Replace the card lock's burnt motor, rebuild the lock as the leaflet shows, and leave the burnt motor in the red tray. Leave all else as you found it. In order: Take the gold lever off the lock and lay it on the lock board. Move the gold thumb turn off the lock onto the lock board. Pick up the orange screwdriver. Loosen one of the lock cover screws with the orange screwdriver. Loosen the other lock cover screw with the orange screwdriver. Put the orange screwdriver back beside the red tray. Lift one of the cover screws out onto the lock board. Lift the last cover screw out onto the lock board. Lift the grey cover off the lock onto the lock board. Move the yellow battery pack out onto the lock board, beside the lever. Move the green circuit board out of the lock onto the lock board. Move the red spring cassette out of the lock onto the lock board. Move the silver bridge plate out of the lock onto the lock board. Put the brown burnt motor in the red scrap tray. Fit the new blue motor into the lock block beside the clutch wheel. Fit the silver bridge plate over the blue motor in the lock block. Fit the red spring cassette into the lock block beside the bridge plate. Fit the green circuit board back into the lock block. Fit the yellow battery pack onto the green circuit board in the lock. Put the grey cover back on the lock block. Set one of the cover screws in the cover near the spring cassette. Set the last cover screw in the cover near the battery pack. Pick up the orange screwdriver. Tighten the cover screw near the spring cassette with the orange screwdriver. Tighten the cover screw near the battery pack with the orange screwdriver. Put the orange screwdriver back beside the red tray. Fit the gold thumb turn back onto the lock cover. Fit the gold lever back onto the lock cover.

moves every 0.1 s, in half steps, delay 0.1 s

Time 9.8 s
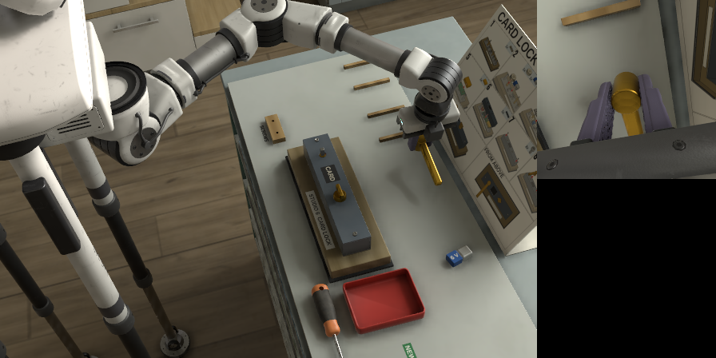C550 R557776495495598520597500524025e481707527

R500542500e502530501
R500528500
R500512500
hold
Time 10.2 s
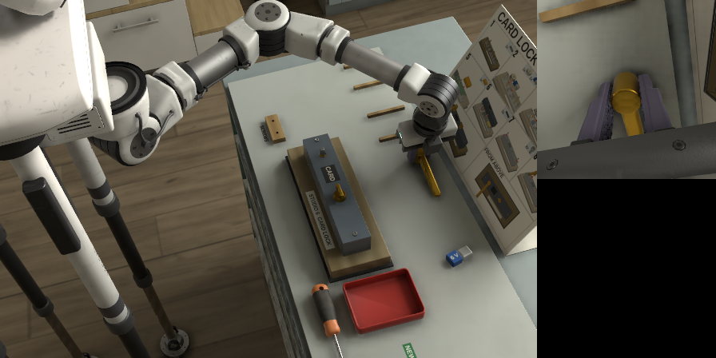C550 R557784495495598520597500524025e481714527

hold
R498502499500500500519
R498500499
hold
hold
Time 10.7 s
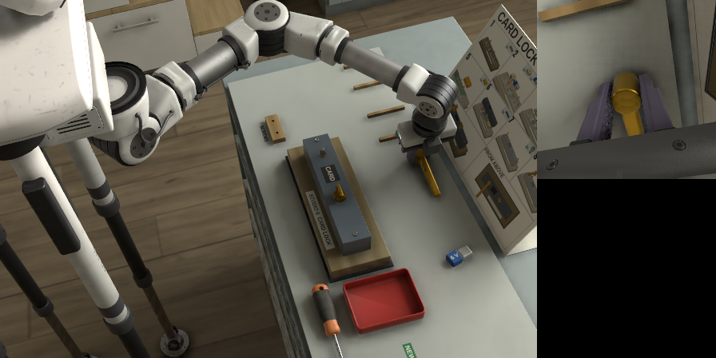C550 R557784495496598520597499524041e481714527

hold
hold
hold
R502466501
R499434498500500500497
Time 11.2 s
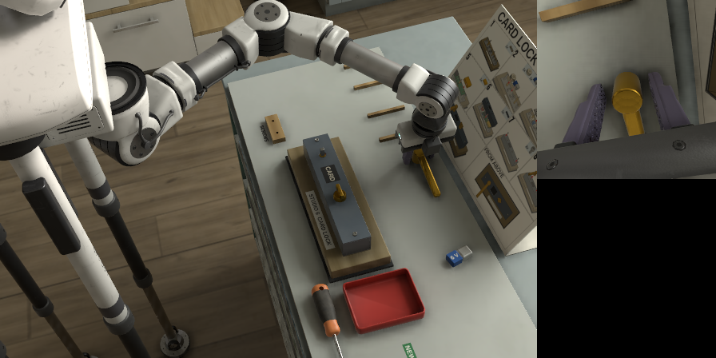C550 R556783495495598520597500524044e481714527

R485418487498500499500
R466424472496500501500
R445442453494500500495
R428464438490500499490
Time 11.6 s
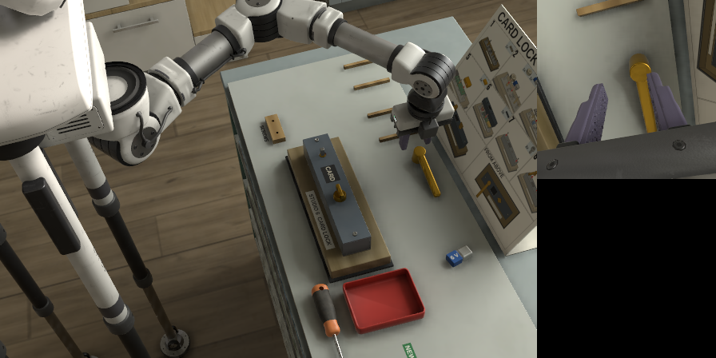C550 R550766489496598517597500523036e477704530

R419474434488500499500
R417474433488500499495
R418476431490500499500
R416476429490498499500
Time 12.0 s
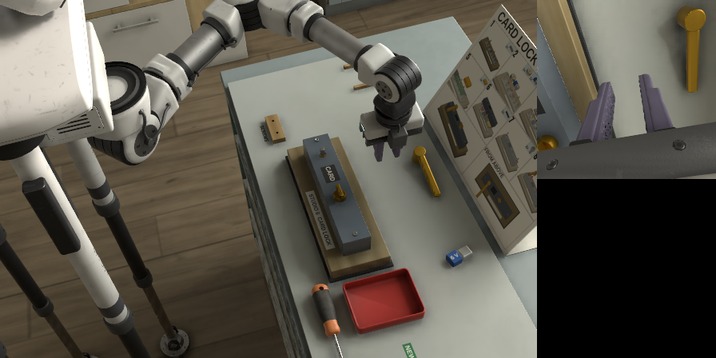C550 R533760475498599510597500523026e471702535

R416476429488498499500e484500512
R419476432488500499500e487500511
R429480441490500499500e492500508
R443484453492500500500
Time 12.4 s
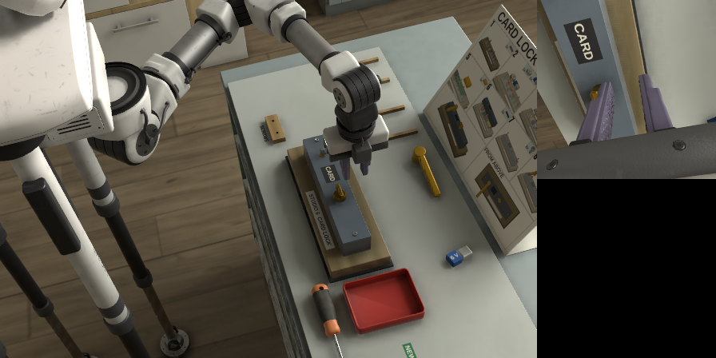C550 R516755461500600503597499524026e468701537

R466492472
hold
R501500498
hold
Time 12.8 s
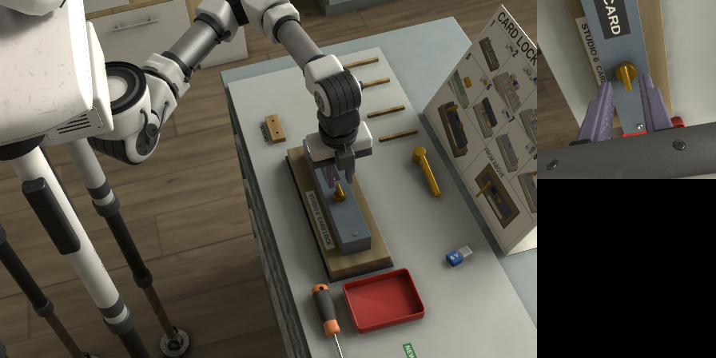C550 R512754458500600501597500524026e468701537

R501502498
R499514498
R499526498498500499500
R499532498
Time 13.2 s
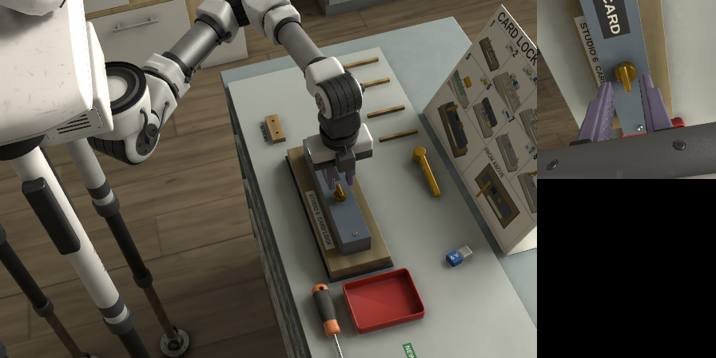C550 R511757457500600500597500523026e468702537

R500530500
R500522500
R500512500
R500506500
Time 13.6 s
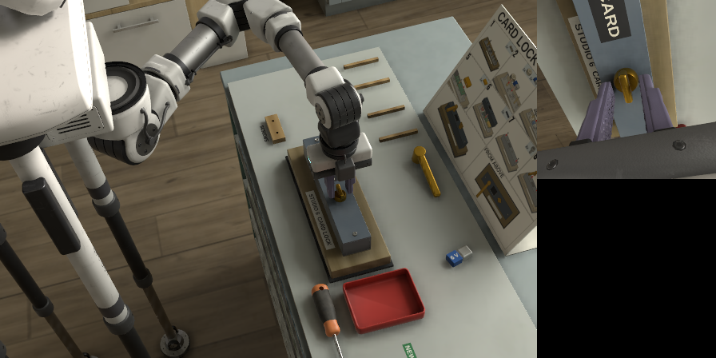C550 R512762457500600500597500524026e469704537

hold
hold
R500500500500500500474
hold
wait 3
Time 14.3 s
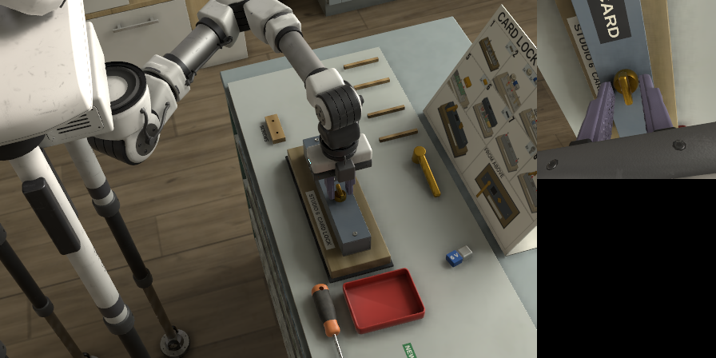C550 R512762457500600500597500524026e469705537

hold
hold
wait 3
R500492500
R500486500
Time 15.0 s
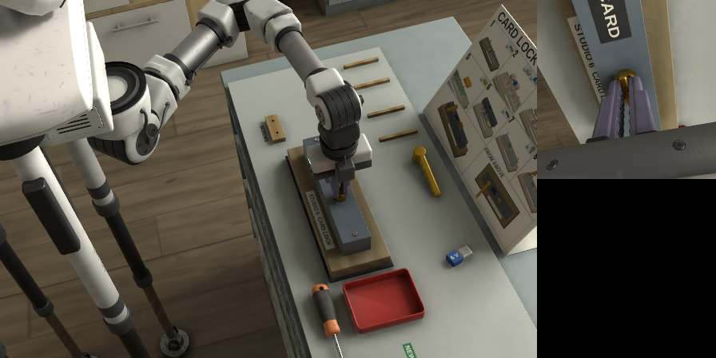C550 R511762457500600500597500524007e469704537

R500484500
R500488500
hold
hold
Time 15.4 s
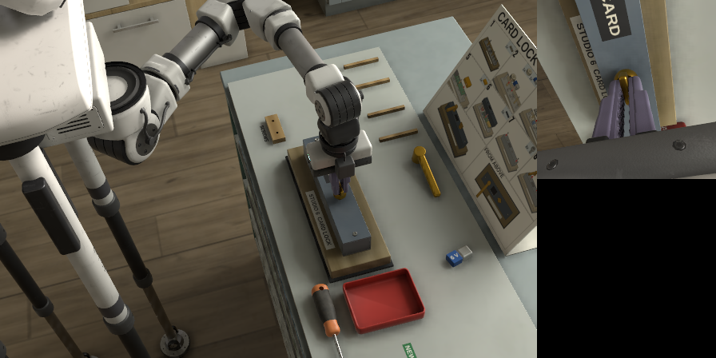C550 R511759457500600500597500524007e468703537

hold
R518488486
R537480473
R558492456
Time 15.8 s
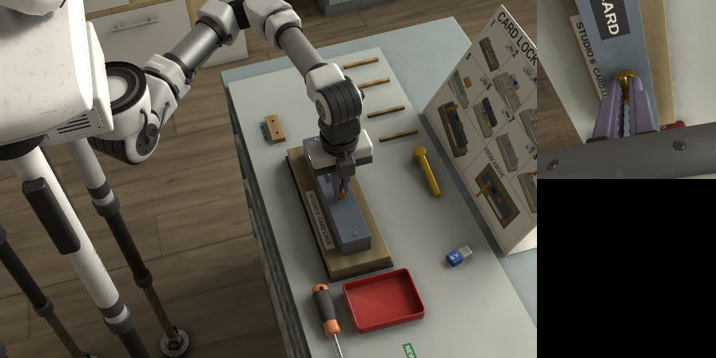C550 R514757456500600500597500524007e472702534

R574510444
R582520438
R584522436501500498500
R584522436
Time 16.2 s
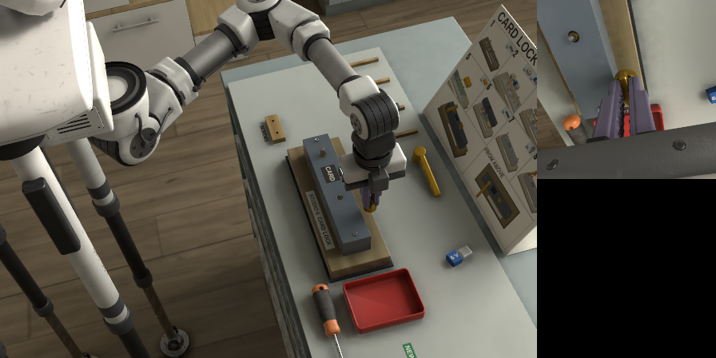C550 R527759445499600500597501524007e482703524

R582522436
R582528438
R576536444
R548558463
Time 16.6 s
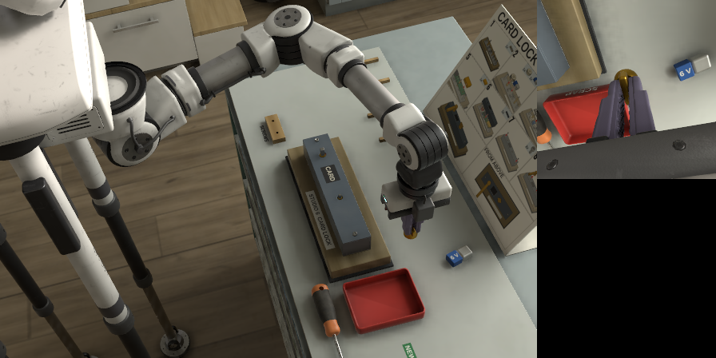C550 R545764432499600500597501524007e494706507

R519574485501502498500
R505570497
R500552500
R499536502
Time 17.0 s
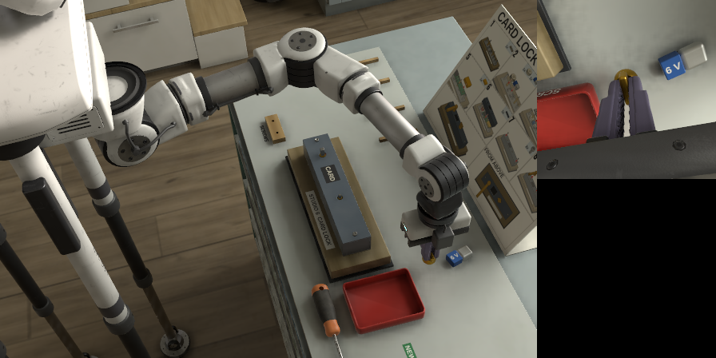C550 R551778427500600500597500523007e498714500

R500524500
R500512500
hold
hold
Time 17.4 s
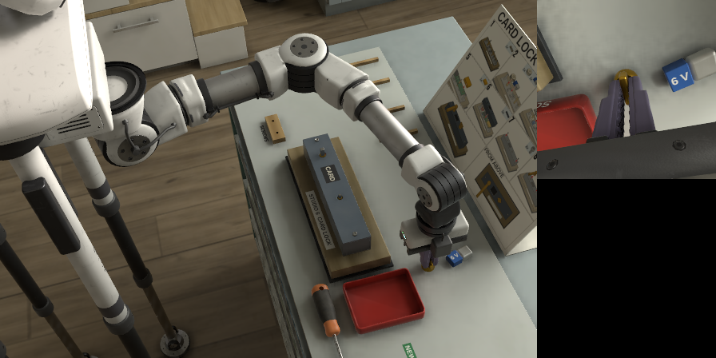C550 R551782427500600500597500523007e498715500

R500502500500500500519
R500500500
hold
hold
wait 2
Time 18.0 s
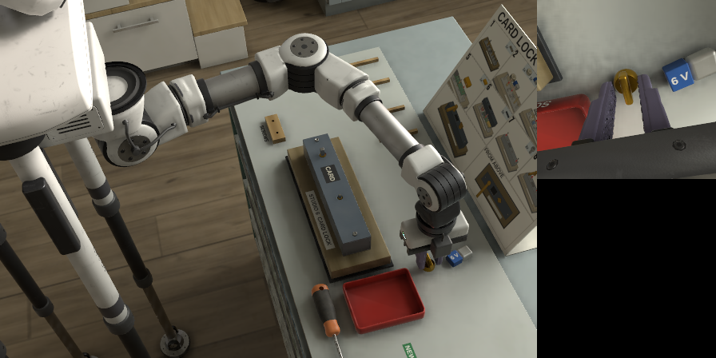C550 R551782427500600500597500523026e498715500

hold
hold
R496468499
R488440497500500500505
R456448486e495480511
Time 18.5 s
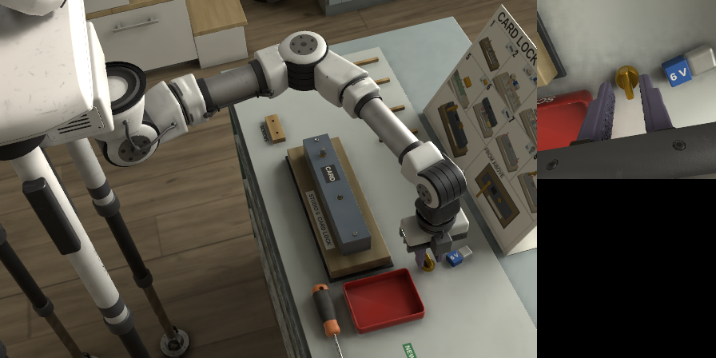C550 R550776427500600500597500523026e498712501

R422474474500500500510
R403494467
R398500465499500502505
R396502465
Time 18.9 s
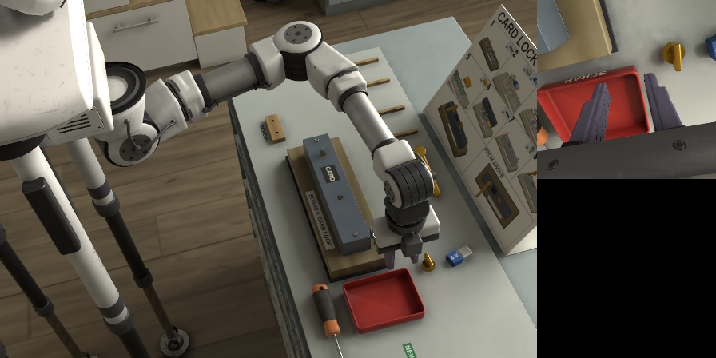C550 R534773421501600500597499523041e497710503

R396502465
R396504465
R400504466
R412502471
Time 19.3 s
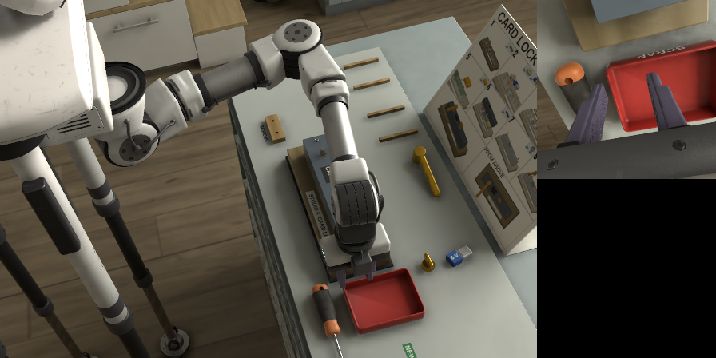C550 R512773414500600500597500523041e497709503

R430502476
R460502487
hold
R498500499
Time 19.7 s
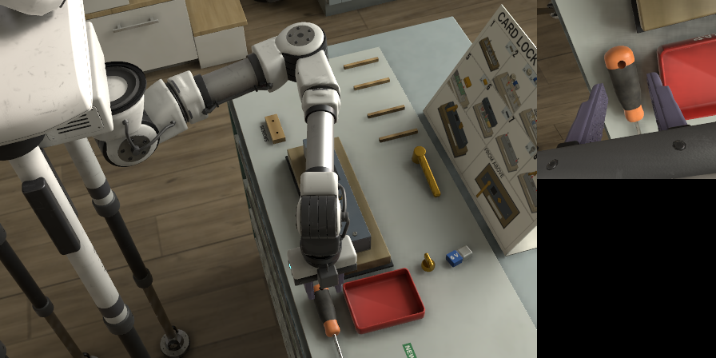C550 R500774410500600500597500523041e498709500

hold
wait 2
R499520498
R497538497
R496546499
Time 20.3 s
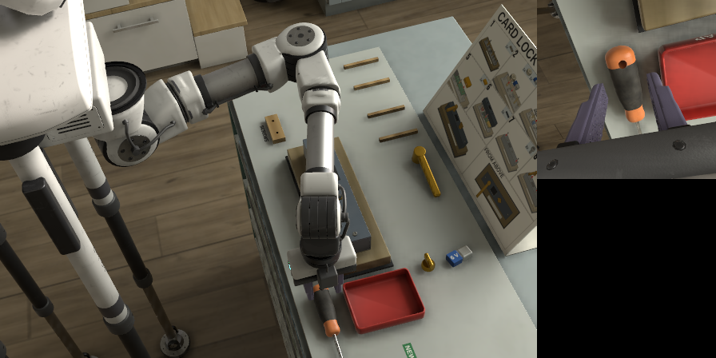C550 R500776409500600500597500523041e498711499

R499542502
R500530500
R500518500
R500508500
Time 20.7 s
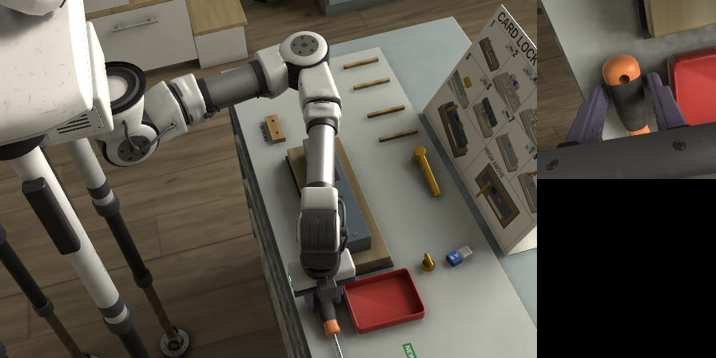C550 R500784409500600500597500523041e499714499

hold
R500500500
R500500500500500500482
R500502500
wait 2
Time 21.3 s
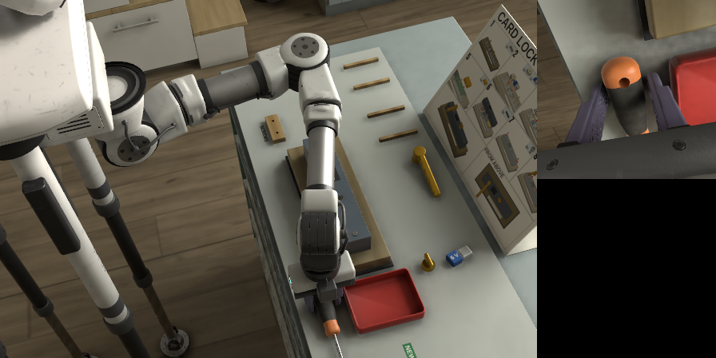C550 R500785409500600500597500523041e499714499

hold
hold
hold
hold
R500468500
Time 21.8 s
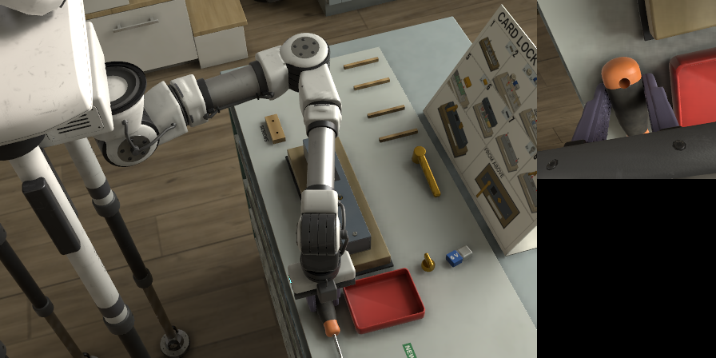C550 R500785409500600500597500523033e499714499

R501434502
R499414518502500499500e490462520
R494412538504500501500e482458528
R489434568510500503500e472458548
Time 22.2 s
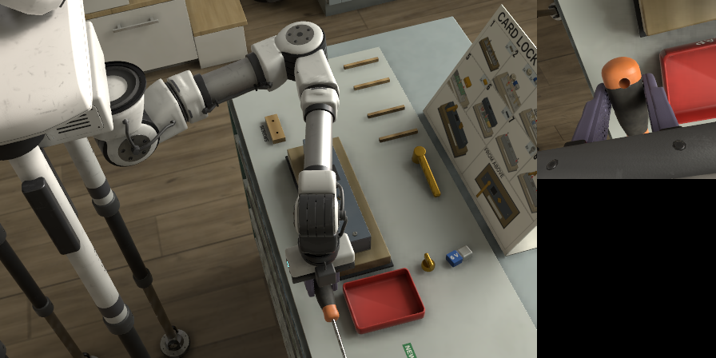C550 R499769413500600502597500523033e497706503

R485462598515500504500e461468564
R486476610515500504500e452474574
R483480612515500504500e448480575
R483480612517500505500
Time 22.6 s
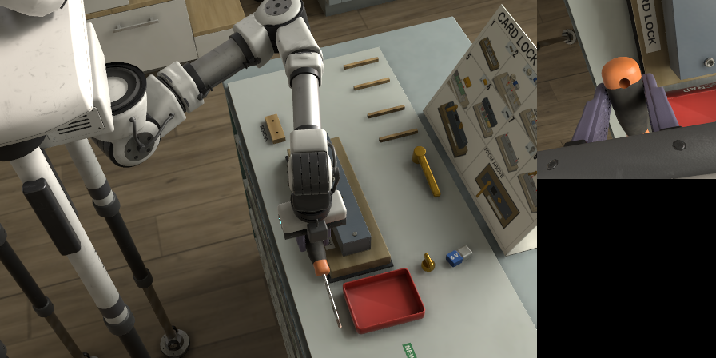C550 R496762435497599512597500523033e487700518

R483480612517500505500
R484478610517500505500
R484478608517500505500e428460557
R484480608517498505500e419442550
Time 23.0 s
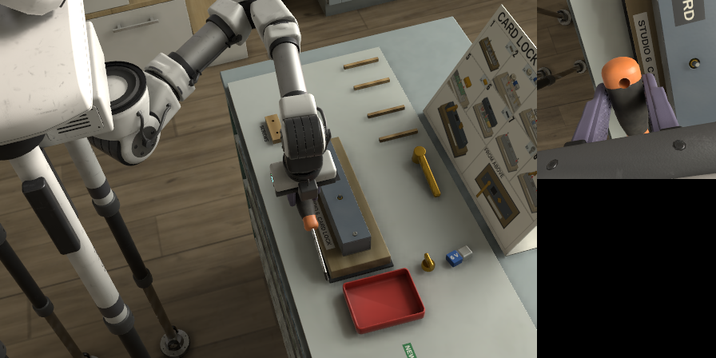C550 R493758455495597523597500522033e477697529

R484480608517498505500e416450547
R484478608517500505500
R485480606515500504500
R485480604516500502500
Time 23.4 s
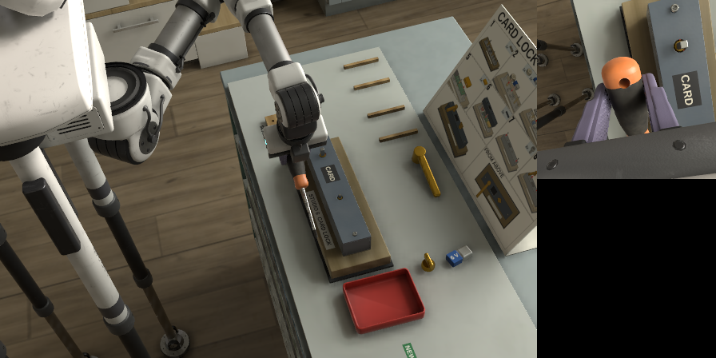C550 R489753481491593535597501523033e455686541

R485480604518500503500
R486480602517500505500
R486482602515500504500
R486480602516500502500
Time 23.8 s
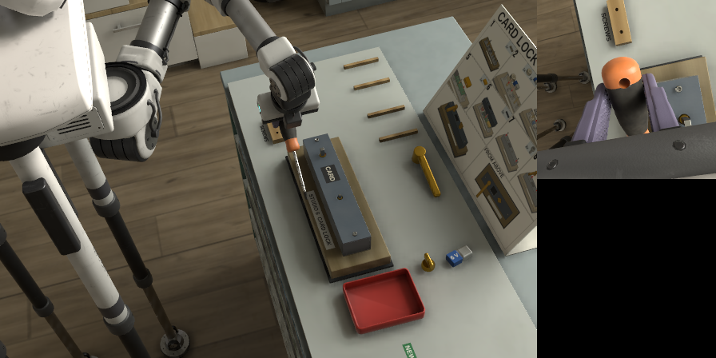C550 R486749503489588546597500523033e437683547

R487480600518500503500
R487482600517500505500e435492509
R487484598515500504500e436496507
R487488598516500502500
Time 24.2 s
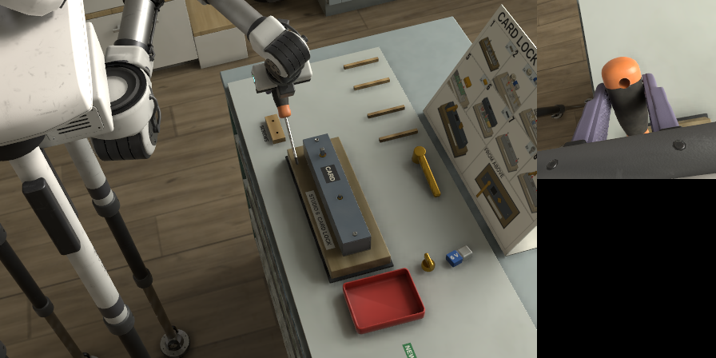C550 R483746525486582556597501523033e422681549

R487498590516500502500
R492532558512500501500
R498560520504502501500
R508540479492502498500
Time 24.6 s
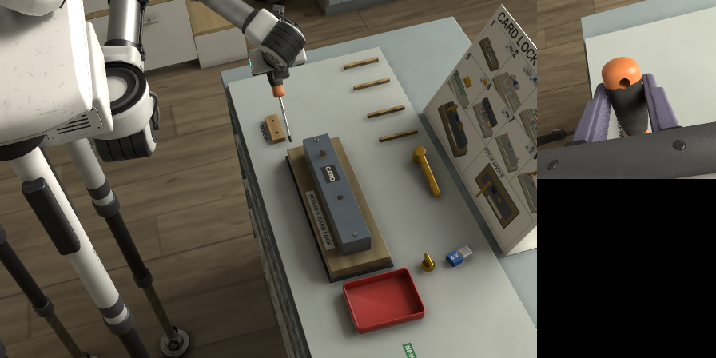C550 R481751538485577562597500523033e417683550

R513498452481500495500
R513476447475500493500
R512474458475500493500
R509476467476498495500e488516507
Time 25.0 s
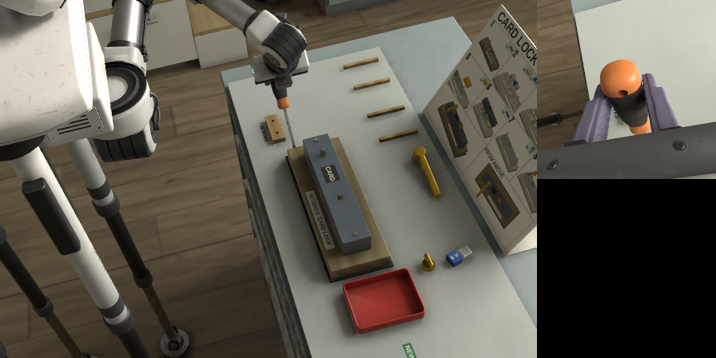C550 R483749529488584552597500523032e418684550

R510478465476498495500
R509480461474500495500
R509482461475500493500
R510484463475500493500
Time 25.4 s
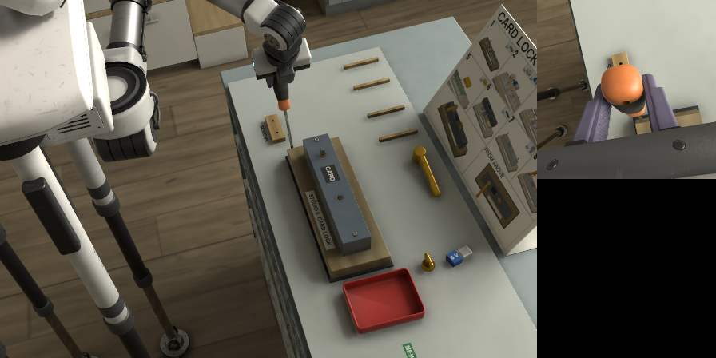C550 R485744521492593536597500523032e415688552

R510486463474500495500
R509488461474500495500e492502500
R509488459475500493500e487488496
R509490461475500493500e488496499
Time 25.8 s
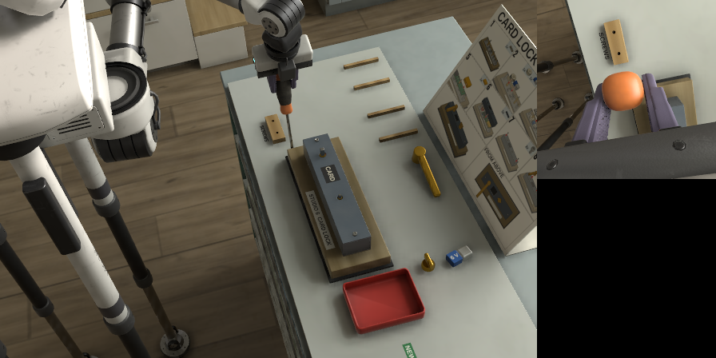C550 R487742513495598520597500523032e414688552

R511492461472500494500
R511494460472500494500
R509496461477500494500
R505498476485500496500
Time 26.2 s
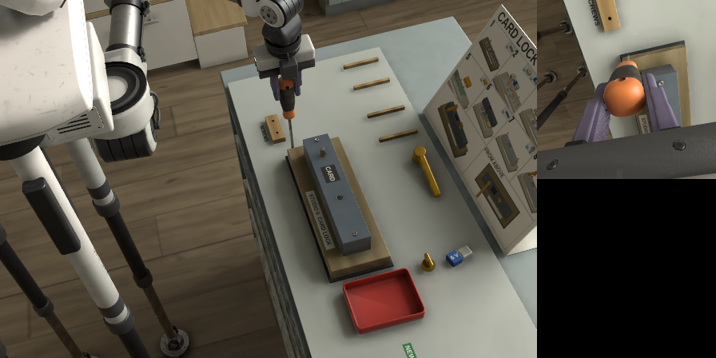C550 R489740506499600504597500523032e414690552

hold
hold
R500480508
R497460518
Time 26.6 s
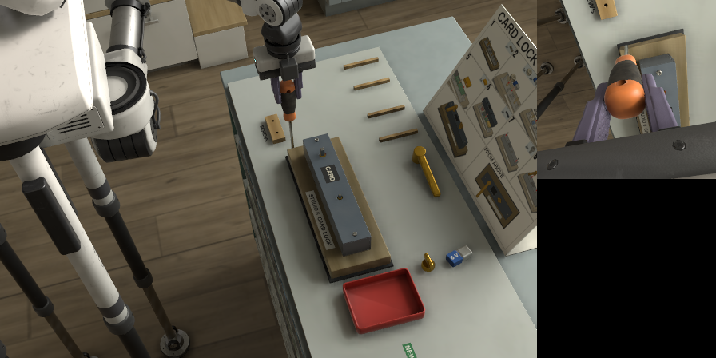C550 R489739505500600500597500523031e413692553

R496442522
R498436514500504500500
R510452501500534500500
R522474488500570500500e534490497
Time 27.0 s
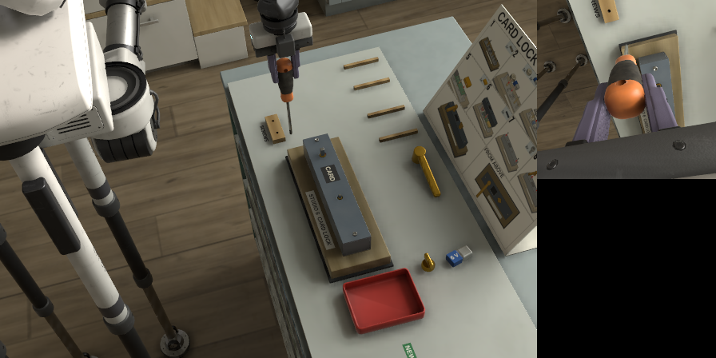C550 R489727507501600499599500513031e413690552

R533484480500596500500e549490495
R535484479502608499500e546482492
R536484477502616499500e554496494
R536484475500616500500e552492492
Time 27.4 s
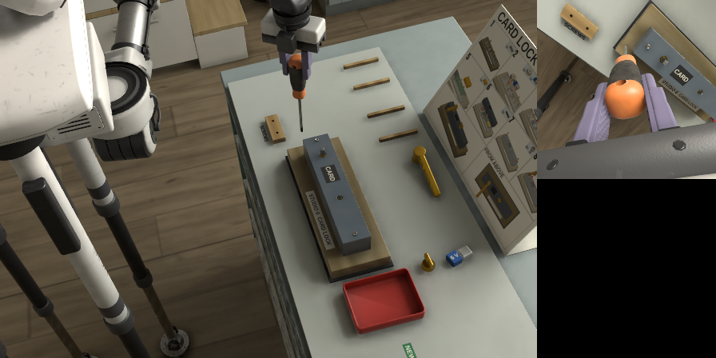C550 R496723503500600500580500440031e423687551

R536488475500614500500e552498492
R534492476500608500500e543488489
R528496481500590500500e536494491
R520498487500566500500e528504495
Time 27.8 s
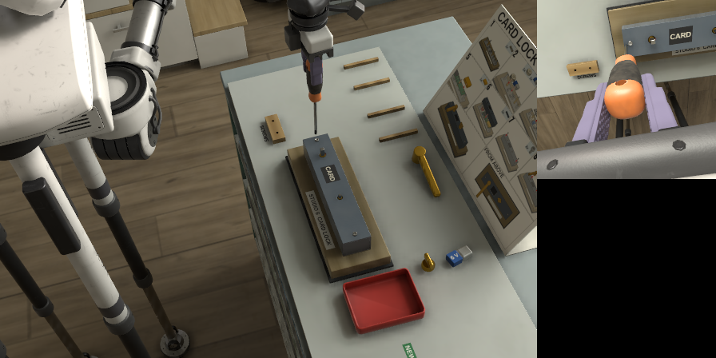C550 R503721498500600500516500401031e432686549

R510500493500536500500e519510499
hold
R500498500501502498500
hold
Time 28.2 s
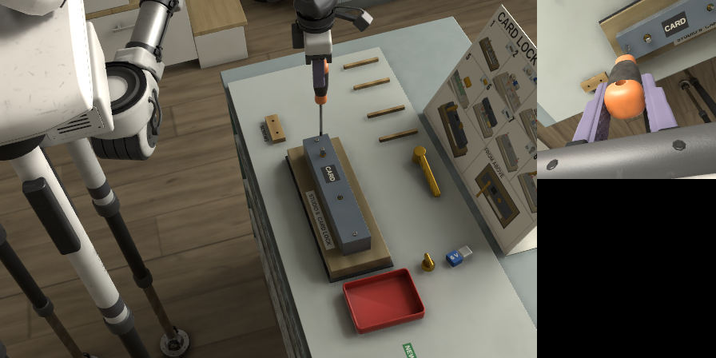C550 R505721497500600500500500400031e435687549

hold
R496502499499500502500
R490504497
R488506499
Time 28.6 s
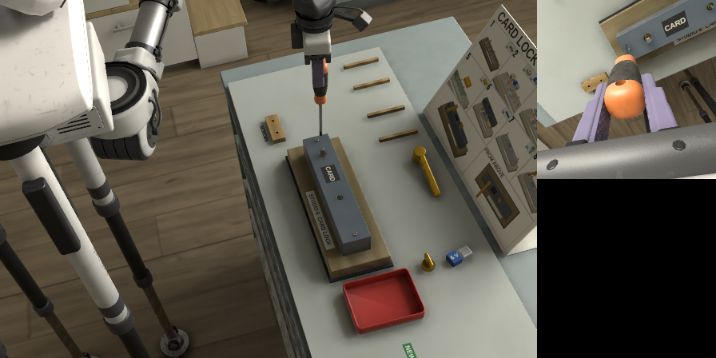C550 R504722497500600500500500400031e435687549

R490506499
R496506499
R498508499
R500510500
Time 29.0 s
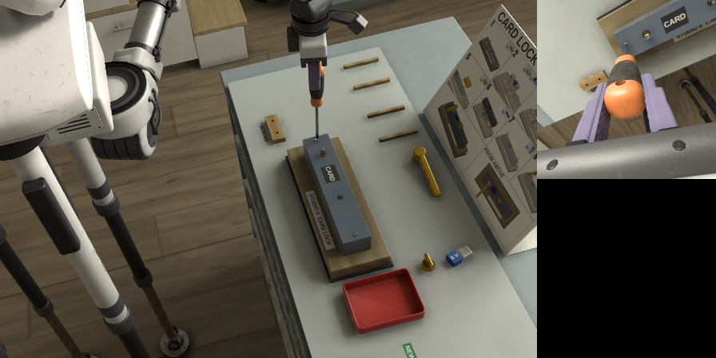C550 R503723496500600500500500400031e433688550

R500510500
R500500500
hold
hold
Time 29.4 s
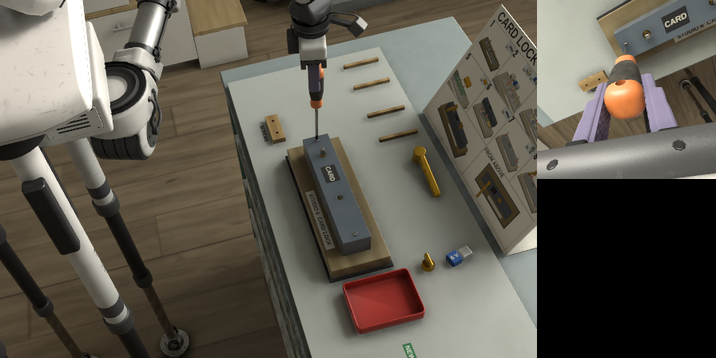C550 R502724497500600500500500400031e433689550

hold
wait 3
R500502500
R500504500500492500500
R500504500500452500500
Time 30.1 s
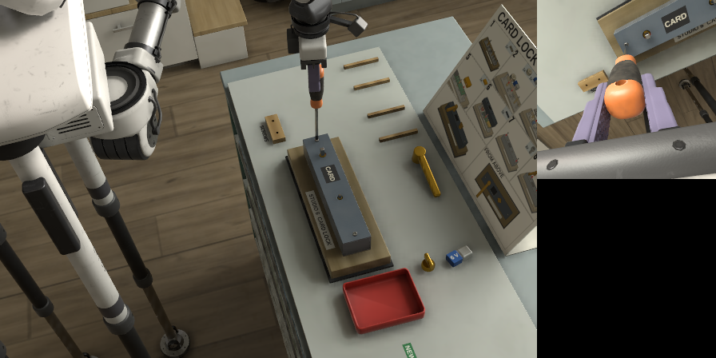C550 R502724497500600500502500400031e433688550

R499504502500408500500
R499504502500384500500e471446486
R498502499500380500500e482468491
R498502499500380500500e488480492
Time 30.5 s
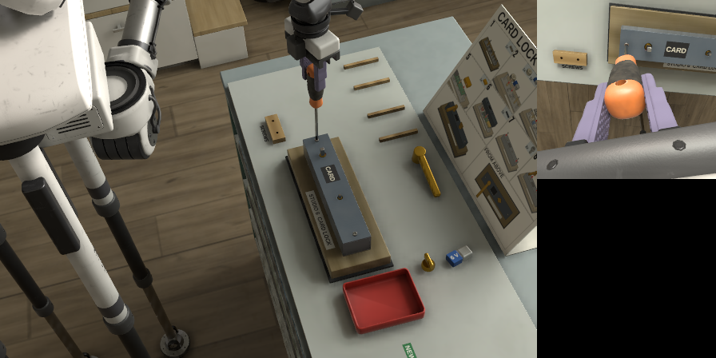C550 R502724497500600500571499429031e429680548

R500502500500382500500e495492496
R500502500500380500500e499504502
R500502500500380500500e499504502
R500502500500380500500e498500501
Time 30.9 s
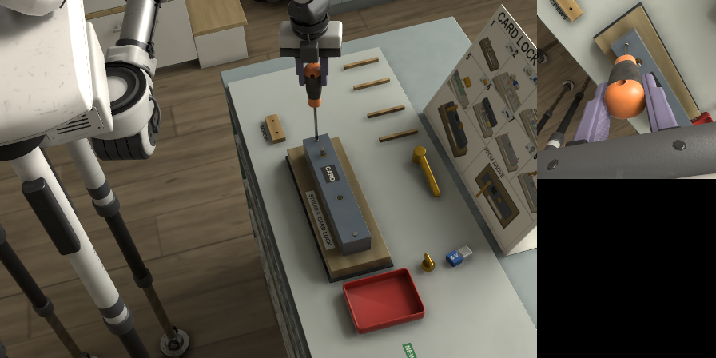C550 R502724497500600500600500509031e428679547

R498502499500380500500e499506504
R498502499500382500500e501506502
R500502500500382500500e498500501
R500502500500380500500e499502502
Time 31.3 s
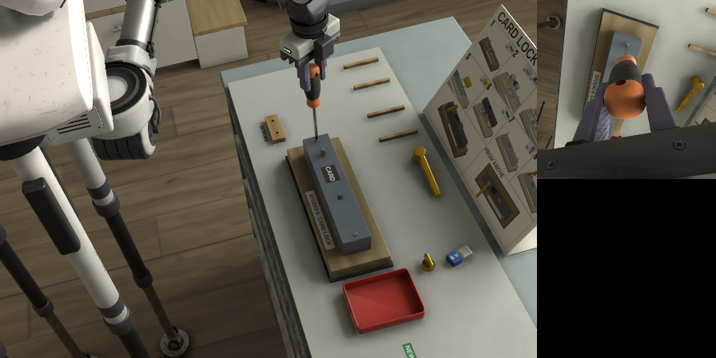C550 R502724497501600500557500582031e428679547

R500502500500380500500e501506502
R501502498500380500500e500500500
R501502498500380500500e502500501
R501502498500380500500e503506503
